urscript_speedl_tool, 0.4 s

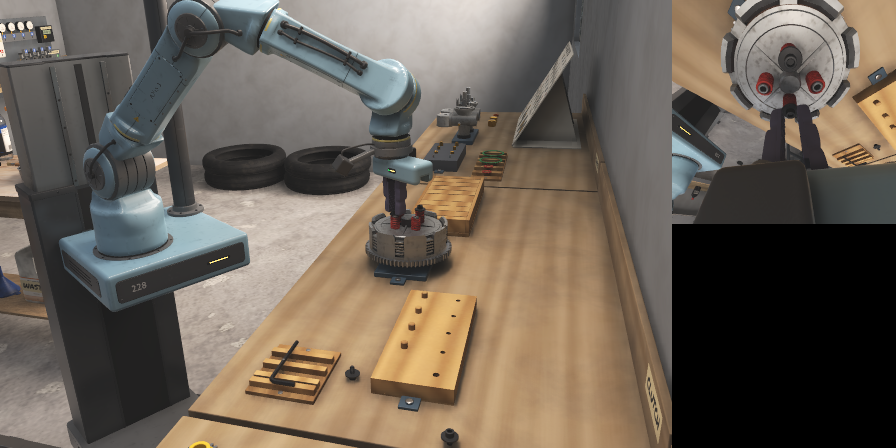R 79 347 1005, 0 100 0, 61 0 -80, 14. Base. Camera 460, -2 35 94, 100 5 0

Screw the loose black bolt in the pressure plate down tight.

speedl(in_tool([-0.013, 0.004, -0.001, 0.00, 0.02, -2.03]), a=5)
rq_move(206)
set_base([0.000, 0.000, 0.000])
